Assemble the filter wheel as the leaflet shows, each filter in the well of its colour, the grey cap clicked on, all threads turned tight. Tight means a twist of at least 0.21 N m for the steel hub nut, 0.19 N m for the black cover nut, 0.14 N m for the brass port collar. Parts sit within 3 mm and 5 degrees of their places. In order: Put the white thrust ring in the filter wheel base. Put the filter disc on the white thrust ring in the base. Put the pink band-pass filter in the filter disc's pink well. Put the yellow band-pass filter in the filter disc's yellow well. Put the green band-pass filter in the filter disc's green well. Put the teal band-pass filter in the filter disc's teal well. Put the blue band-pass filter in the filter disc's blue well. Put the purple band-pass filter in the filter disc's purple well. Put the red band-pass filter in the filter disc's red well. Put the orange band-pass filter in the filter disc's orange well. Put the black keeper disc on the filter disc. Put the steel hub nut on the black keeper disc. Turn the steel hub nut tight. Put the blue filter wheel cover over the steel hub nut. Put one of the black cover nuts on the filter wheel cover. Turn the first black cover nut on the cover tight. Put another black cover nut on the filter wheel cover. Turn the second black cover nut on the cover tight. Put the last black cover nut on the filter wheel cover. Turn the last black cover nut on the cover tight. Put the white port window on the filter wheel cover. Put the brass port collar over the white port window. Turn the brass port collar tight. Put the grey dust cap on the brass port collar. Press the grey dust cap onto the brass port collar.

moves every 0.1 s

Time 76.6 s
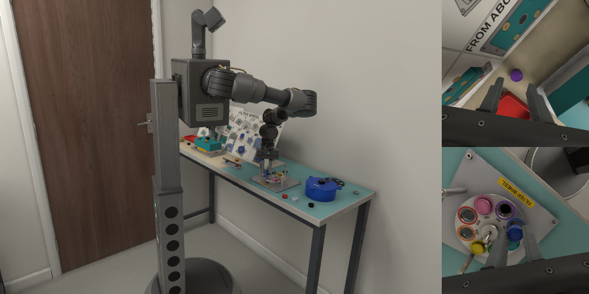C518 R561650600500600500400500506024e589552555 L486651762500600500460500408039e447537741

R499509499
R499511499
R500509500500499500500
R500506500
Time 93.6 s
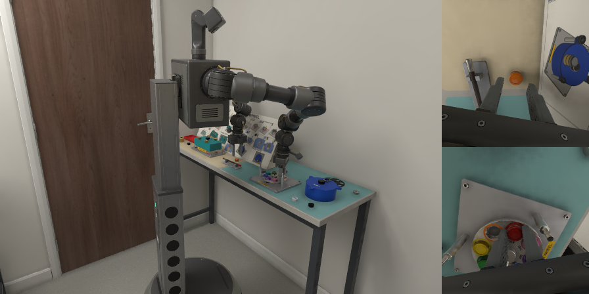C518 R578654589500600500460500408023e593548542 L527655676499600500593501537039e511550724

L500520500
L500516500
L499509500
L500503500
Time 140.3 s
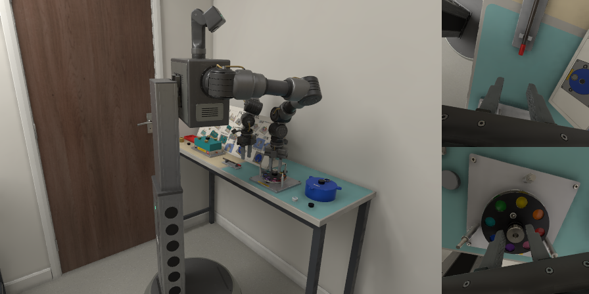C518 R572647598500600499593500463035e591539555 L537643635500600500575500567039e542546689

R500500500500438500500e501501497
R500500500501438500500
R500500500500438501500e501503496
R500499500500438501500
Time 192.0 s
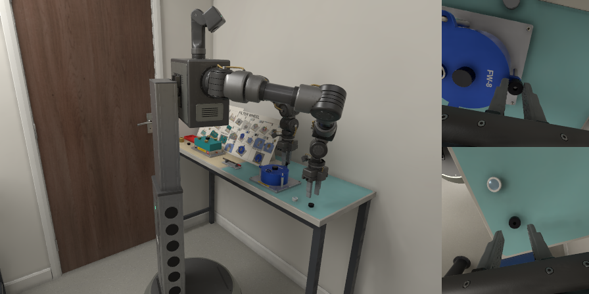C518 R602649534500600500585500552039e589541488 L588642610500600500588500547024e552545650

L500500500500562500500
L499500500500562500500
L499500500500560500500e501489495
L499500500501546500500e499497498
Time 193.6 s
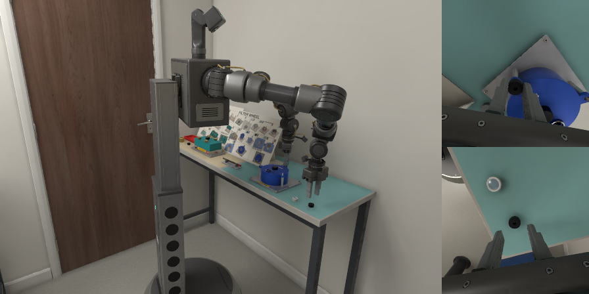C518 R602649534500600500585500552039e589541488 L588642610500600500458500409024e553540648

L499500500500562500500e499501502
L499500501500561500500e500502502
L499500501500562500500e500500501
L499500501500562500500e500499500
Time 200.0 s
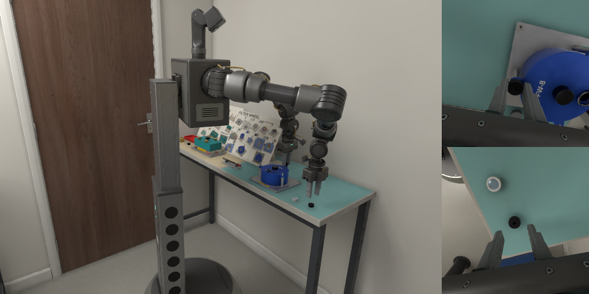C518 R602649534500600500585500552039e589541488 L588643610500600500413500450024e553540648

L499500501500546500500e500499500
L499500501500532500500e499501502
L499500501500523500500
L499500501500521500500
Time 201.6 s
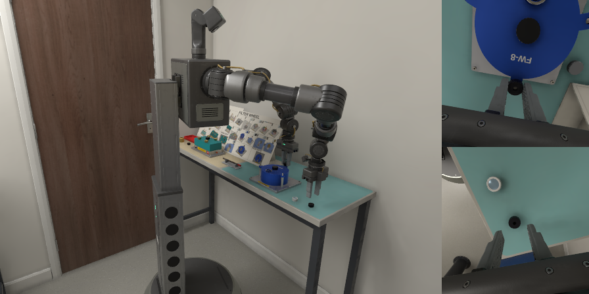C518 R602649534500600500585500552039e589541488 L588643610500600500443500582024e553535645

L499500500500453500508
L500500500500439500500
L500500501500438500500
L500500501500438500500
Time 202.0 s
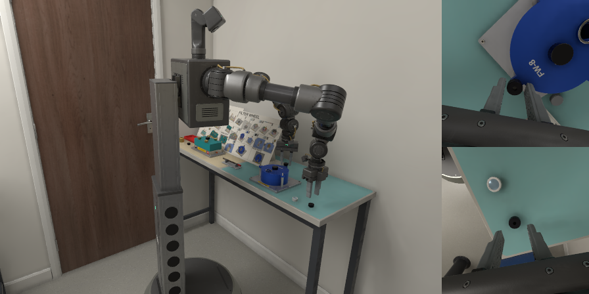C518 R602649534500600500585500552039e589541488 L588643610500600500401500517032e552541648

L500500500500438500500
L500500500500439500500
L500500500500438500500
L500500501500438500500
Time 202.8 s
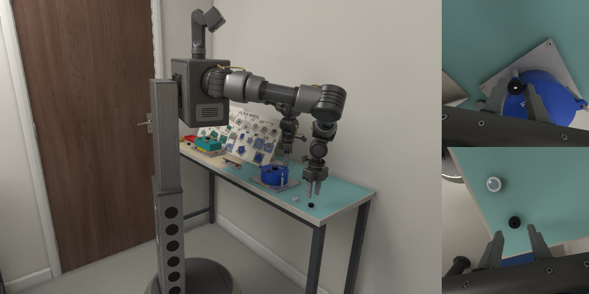C518 R602649534500600500585500552039e589541488 L588643610500600500491500400032e550552652

L500499501500438500500e500500500
L500499500500439500500e500500499
L500500500500438500500e500499499
L500500500500439500500
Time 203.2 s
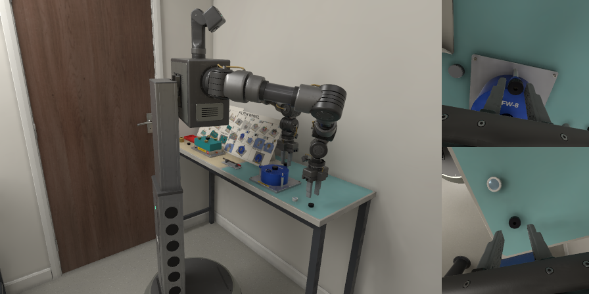C518 R602649534500600500585500552039e589541488 L588643610500600500567500426032e550552652

L500500501500438500500e500501500
L499500501500438500500e501498500
L499500500500438500500
L500500500500439500500e499502500
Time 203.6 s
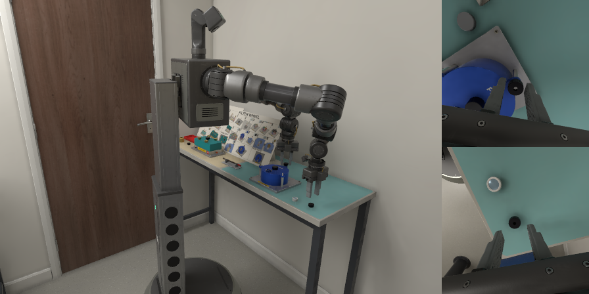C518 R602649534500600500585500552039e589541488 L588643610500600500600500499032e550553652

L500500500500439500500e500498499
L500500500500438500500e501495499
L499500499499438500500e501499500
L500500500499438500500e500499502
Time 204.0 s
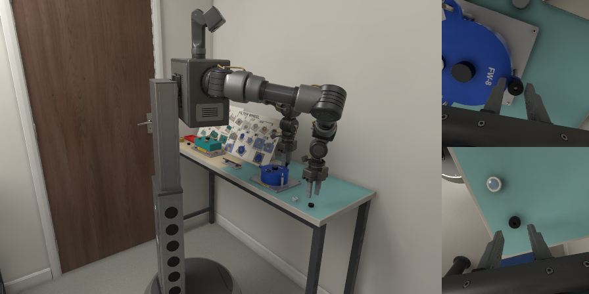C518 R602649534500600500585500552039e589541488 L588643610500600500568500573032e550552652

L500499501500439500500e500499500
L500499501500439500500e500503499
L499500500500446500481
L500500500500484500500
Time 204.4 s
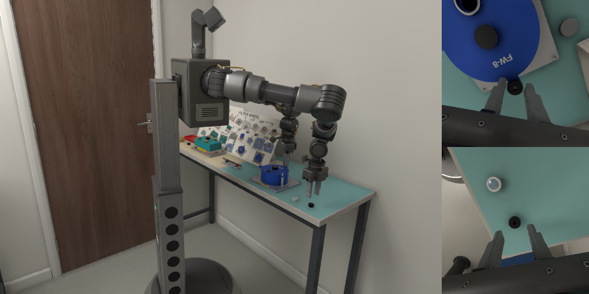C518 R602649534500600500585500552039e589541488 L588643610500600500500500600025e550553652

L500500500500527500500e502492499
L500500500500555500500
L500500500500562500500
L500500500500563500500
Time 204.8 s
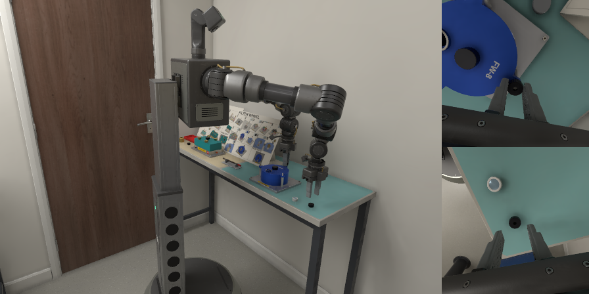C518 R602649534500600500585500552039e589541488 L588643610500600500563500577024e551550651

L500500500500563500500e504482495
L500500500500561500500
L500500500500562500500
L499500500501562500500
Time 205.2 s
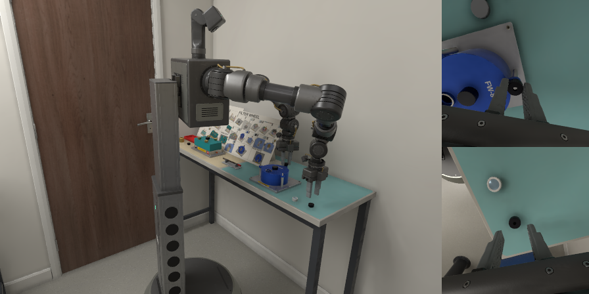C518 R602649534500600500585500552039e589541488 L588643610500600500600500505024e552543650

L499500500501562499500
L499500500500562500500e501494497
L499500500500562500500e500498500
L499500500500561500500e500503501
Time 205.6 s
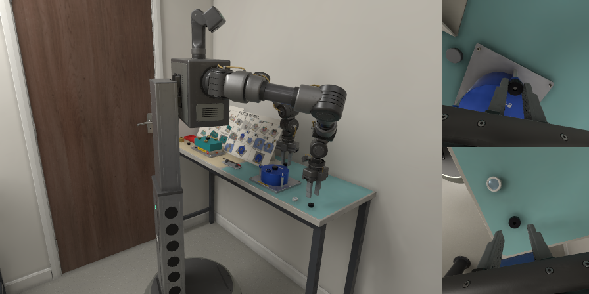C518 R602649534500600500585500552039e589541488 L588643610500600500572500430024e553540648

L499500500500562500500e500501500
L499500500500562500500e500501500
L499500500500562500500e500500500
L499500500500562500500e500499500
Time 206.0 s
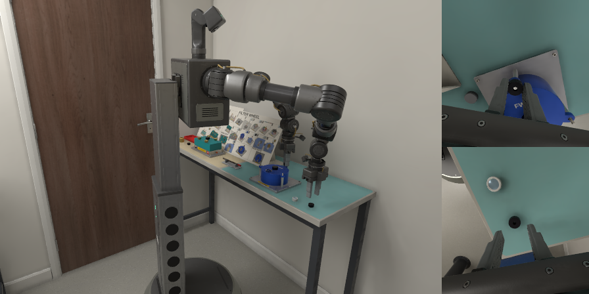C518 R602649534500600500585500552039e589541488 L588643610500600500497500400024e553540648

L499500500500561500500e500500500
L499499500500562500500e499500502
L499499501500562500500e500502502
L499499501500562500500e501500500
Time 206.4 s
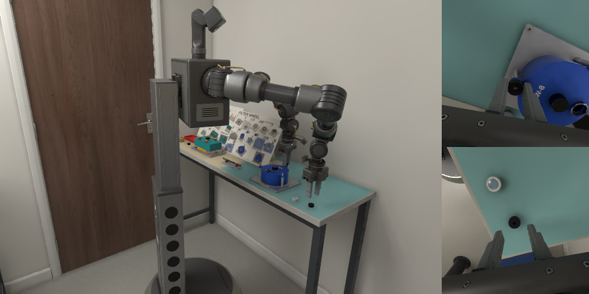C518 R602649534500600500585500552039e589541488 L588643610500600500424500435024e553540648

L499499501500561500500e500500501
L499499501500562500500e501499499
L499499501500559500500e501499499
L499499501500546500500
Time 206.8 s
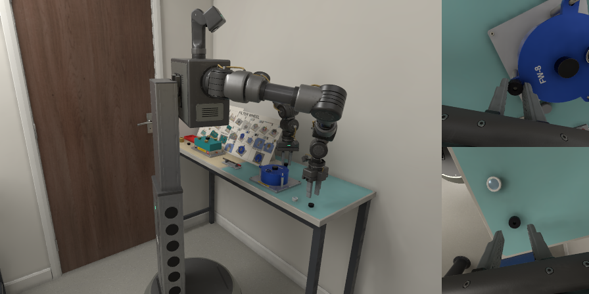C518 R602649534500600500585500552039e589541488 L588643610500600500400500509024e553540648

L499499501500532500500e500500501
L499499501500523500500
L499499501500521500500e500501501
L499499501500520500500
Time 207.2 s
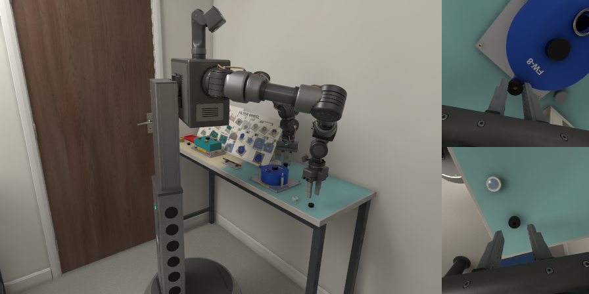C518 R602649534500600500585500552039e589541488 L588643610500600500409500541024e553540648

L499499501500523500500
L500499501500536499500
L500499501500546499500
L500499501500536499500
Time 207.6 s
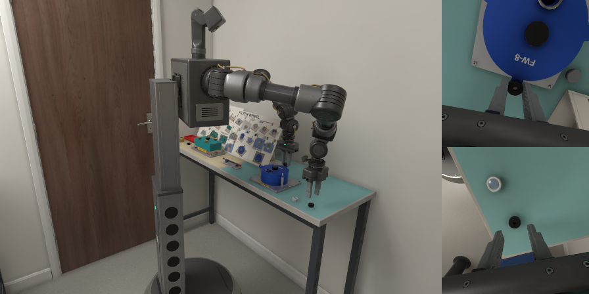C518 R602649534500600500585500552039e589541488 L588643610500600500439500579024e553537646

hold
hold
L500499501500500500500
hold
hold
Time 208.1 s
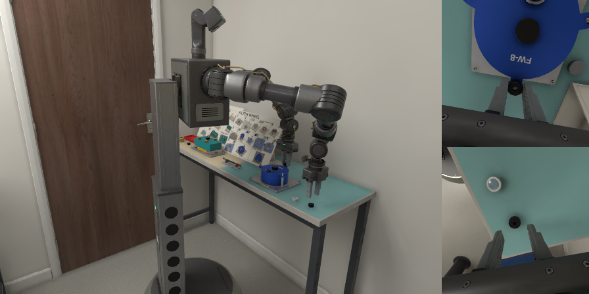C518 R602649534500600500585500552039e589541488 L588643610500600500445500583024e553535646

L500499501500478500510
L500499501500456500508
L500499501500443500500
L499500500500442500500
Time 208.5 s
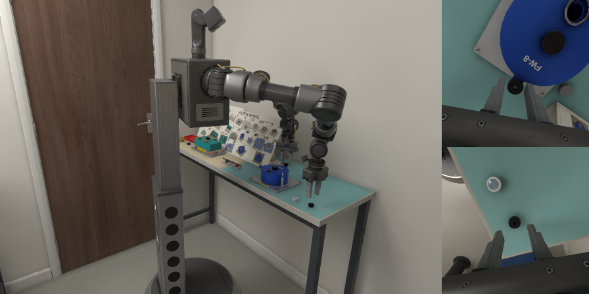C518 R602649534500600500585500552039e589541488 L588643610500600500409500542032e553539648

L499500500500442500500
L499500499500442500500
L500500499500442500500
L500500500500442500500
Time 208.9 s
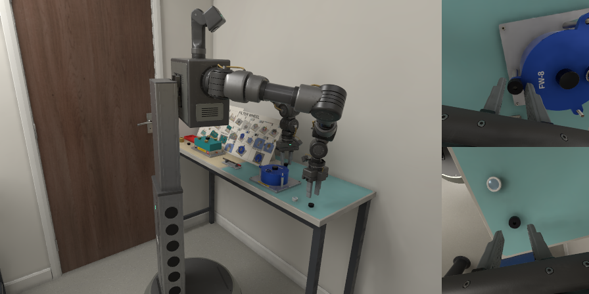C518 R602649534500600500585500552039e589541488 L588643610500600500406500466032e552545650

L500500501500442500500
L499500501500442500500
L500500500500442500500
L499500499500442500500
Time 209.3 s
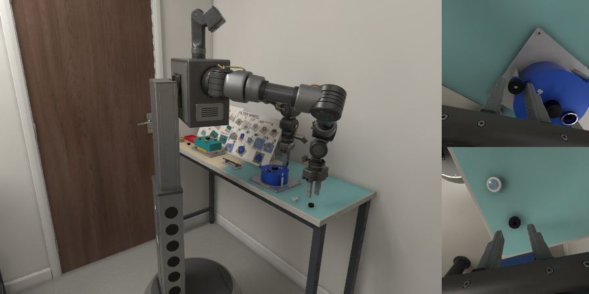C518 R602649534500600500585500552039e589541488 L588643610500600500457500410032e551550651

L500500500500442500500e498507501
L500500500500442500500e500500500
L500500501500442500500
L500500500500442500500e500500499
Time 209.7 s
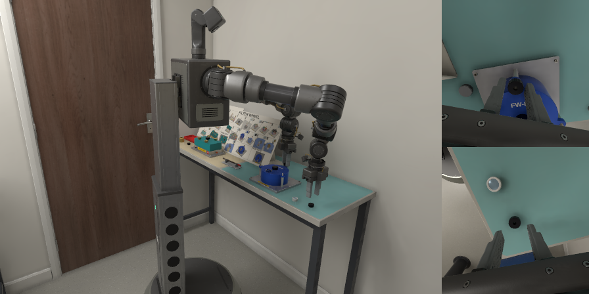C518 R602649534500600500585500552039e589541488 L588643610500600500532500405032e550552652

L499500500500442500500e500499500
L500500500500442500500
L499500500500442500500e500500500
L500500500500442500500e500497500
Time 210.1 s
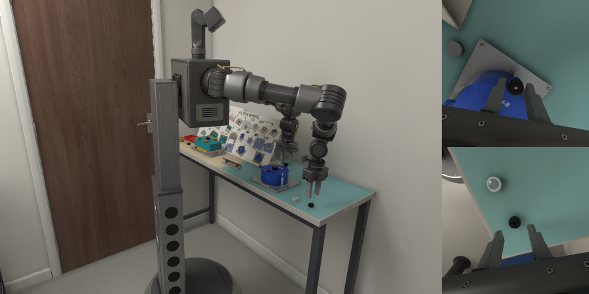C518 R602649534500600500585500552039e589541488 L588643610500600500589500455032e550553652

L500499500500442500500e500497500
L500500500500441500500e500500499
L500500500500442500500e499500501
L500500500500442500500e499500501
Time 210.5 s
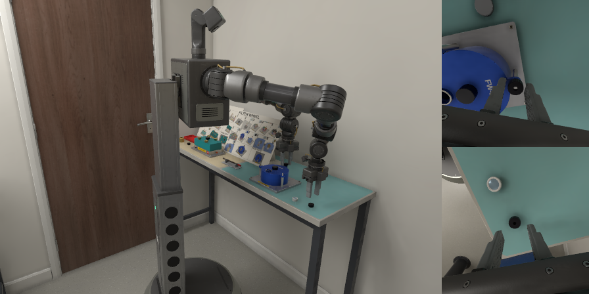C518 R602649534500600500585500552039e589541488 L588643610500600500595500531032e550552651

L500499501500442500500e500499501
L500500501500448500481
L499500500500484500500e501497499
L499500500500526500500
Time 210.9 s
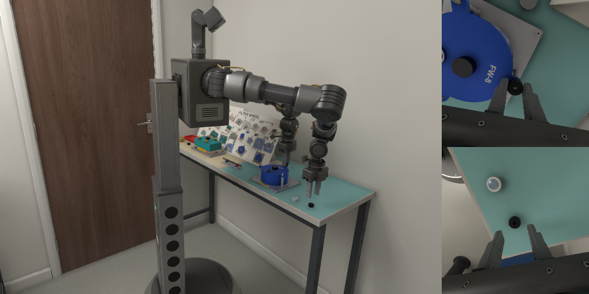C518 R602649534500600500585500552039e589541488 L588643610500600500572500569025e550553651

L500499500500552500500
L500499500500558500500
L500499500500559500500
L499499500500558500500
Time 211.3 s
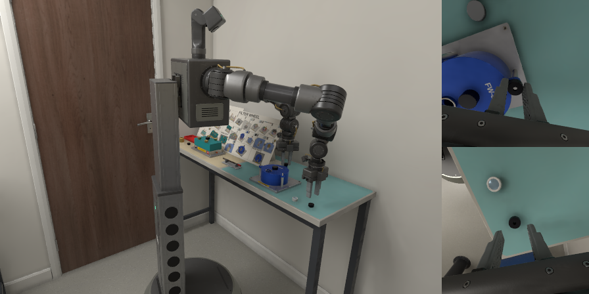C518 R602649534500600500585500552039e589541488 L588643610500600500600500500024e551548651

L499499500500558500500e503483496
L499499500500559500500
L499499500500559500500
L499499500500559500500
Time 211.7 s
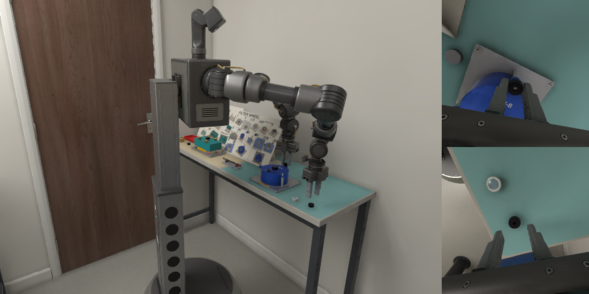C518 R602649534500600500585500552039e589541488 L588643610500600500571500429024e552542649

L499499500500558500500e500494498
L499499500500558500500e500502500
L499499500500558500500e500502500
L499499500500558499500e500501502
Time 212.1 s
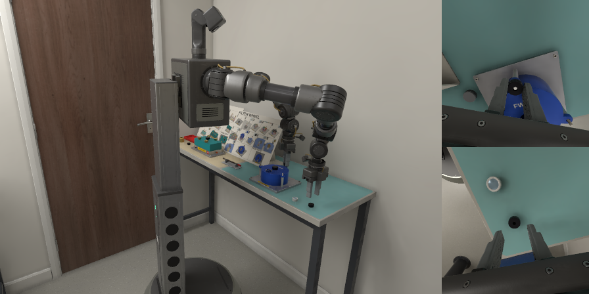C518 R602649534500600500585500552039e589541488 L588643610500600500501500400024e552541648

L499499500500558499500e500500502
L499499500500558500500e500500500
L499499501500558500500e501497499
L499499501500558500500e501498499
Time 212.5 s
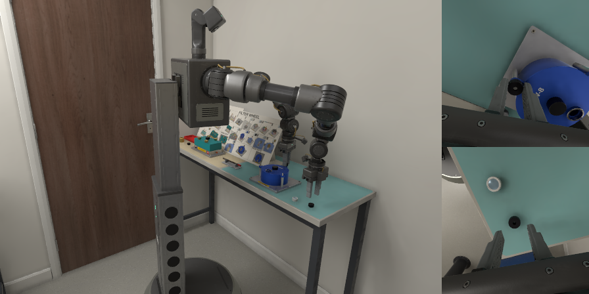C518 R602649534500600500585500552039e589541488 L588643610500600500431500428024e553540648

L499499501500559500500e500500501
L499499501500558500500e500501501
L499499501500558500500e501500499
L499499501500559500500e500499500
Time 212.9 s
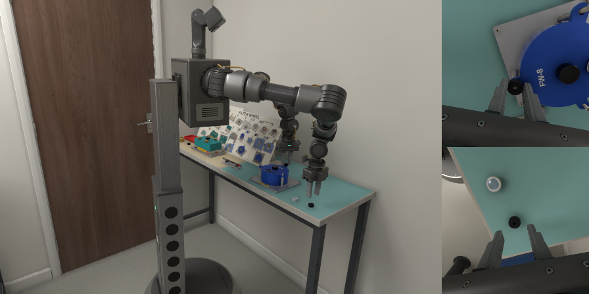C518 R602649534500600500585500552039e589541488 L588643610500600500400500497025e553540648

L499499501500559499500e501498500
L499500500500487500500e500500500
hold
hold
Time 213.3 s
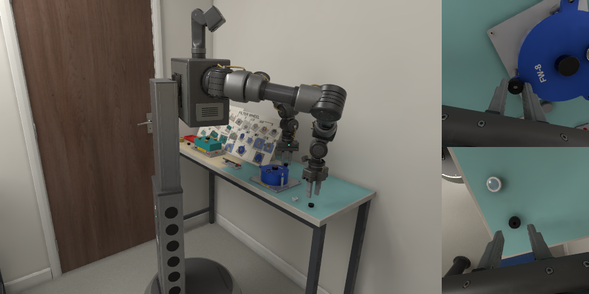C518 R602649534500600500585500552039e589541488 L588643610500600500400500497024e552540648

hold
hold
L499500500500507501500
L499500500500515500500e501500499
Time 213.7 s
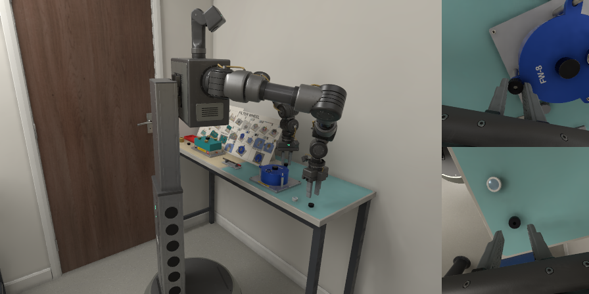C518 R602649534500600500585500552039e589541488 L588643610500600500400500500024e553540648

L499500500500521500500e500502501
L499500500500521500500
L499500500500521500500
L499500500500522500500e500499499
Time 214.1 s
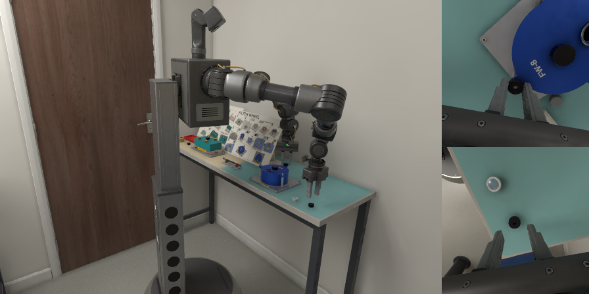C518 R602649534500600500585500552039e589541488 L588643610500600500404500527024e553540648

L499500500500522500500
L499500500500521500500e500500500
L499500500500516500500
L499500500500511500500
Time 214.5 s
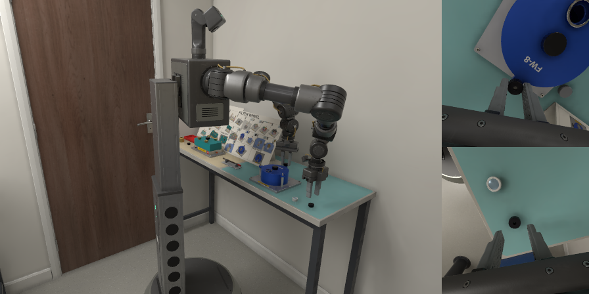C518 R602649534500600500585500552039e589541488 L588643610500600500413500550024e553539648

L499500500500508500500
L499500500500508500500
L499500501500508500500
L499500501500508501500
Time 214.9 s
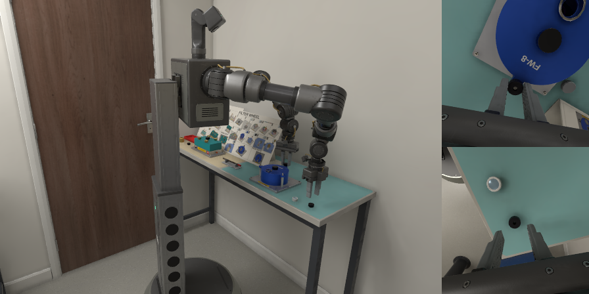C518 R602649534500600500585500552039e589541488 L588643610500600500419500558024e553539648

L499500501500512501500
L499500501500517500500
L499500500500521500500
L499500500500520500500
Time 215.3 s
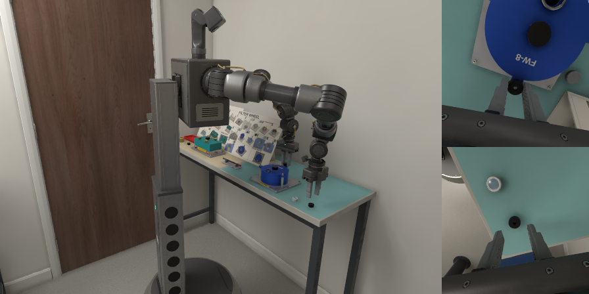C518 R602649534500600500585500552039e589541488 L588643610500600500433500574024e553537647

L499500500500514500500
hold
hold
hold
L500500501500500500510
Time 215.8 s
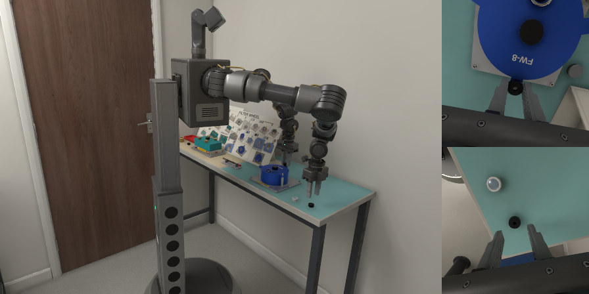C518 R602649534500600500585500552039e589541488 L588643610500600500440500580024e553536646

L500499501500500500506
L500493502
L500488501500497500483
L500490501500478500500
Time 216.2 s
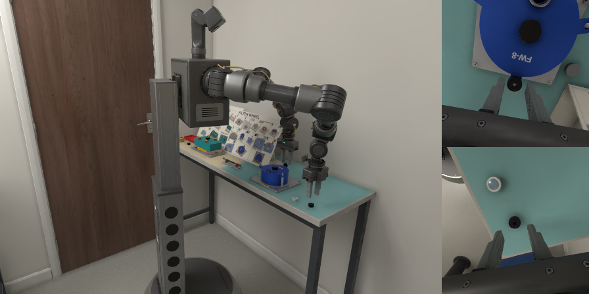C518 R602649534500600500585500552039e589541488 L588640610500600500437500578034e553534647

L500496500500456500500
L500500500500442500500
L500500501500439500500
L500500501500439501500
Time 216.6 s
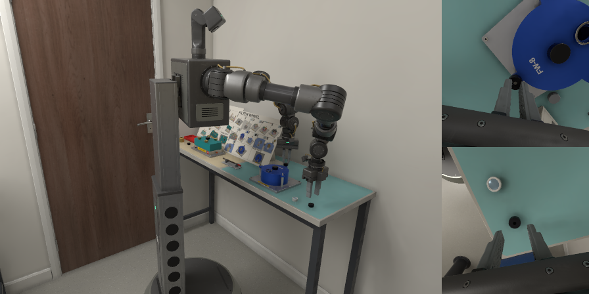C518 R602649534500600500585500552039e589541488 L588640610500600500401500514014e553539650

L500500500500440501500
L500500500500439500500
L499500500501439500500
L499500500501438500500
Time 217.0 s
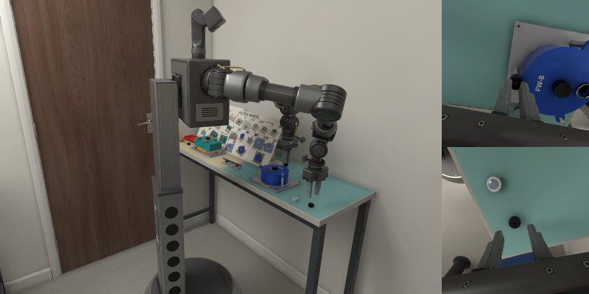C518 R602649534500600500585500552039e589541488 L588640611500600500422500438014e552545652

L500500500500438500500
L500500500500439500500e498509502
L500500501500443500500
L500499500500462500500e500500500
